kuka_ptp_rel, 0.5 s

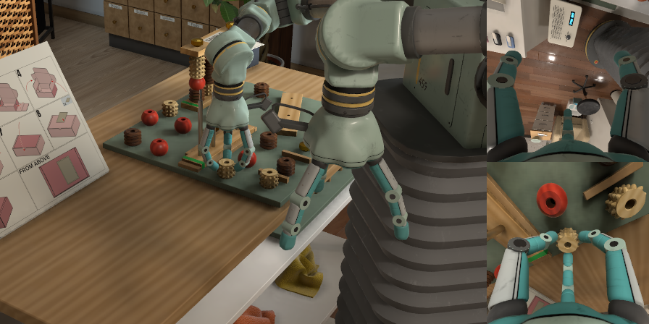R joints 69 56 -83 119 -138 104 132, 410 -270 51, 0 0 -100, 21 98 0, 39, tips 0 -27 147, 24 14 147, -24 14 147. L joints -22 126 28 115 -86 92 -80, 390 358 309, 0 0 -100, 0 -100 0, 142, tips 0 82 147, 71 -41 147, -71 -41 147. Torso joints 428. Base. Camera 677 1135 826, -19 -86 -48, -98 19 3

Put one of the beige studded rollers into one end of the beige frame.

R: PTP_REL {A1 0.17, A2 0.10, A3 0.10, A4 0.25, A5 0.09, A6 0.27, A7 -0.01}
R: GRIP(18.4)
R: SET_thumb({thumb_x 0.0, thumb_y 9.3, thumb_z -4.3})
R: SET_index({index_x -12.4, index_y -7.3, index_z -6.2})
R: SET_middle({middle_x 11.0, middle_y -6.8, middle_z -6.3})
